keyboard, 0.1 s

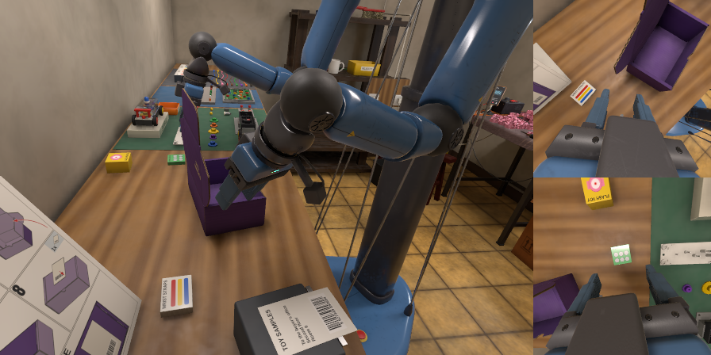R -222 318 881, -26 96 -7, -26 0 96, 82. L -32 283 446, -41 85 33, 71 7 71, 45. Base. Camera 441, 3 48 88, 100 -7 0

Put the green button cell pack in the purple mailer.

L> a5 r2 s3 e4
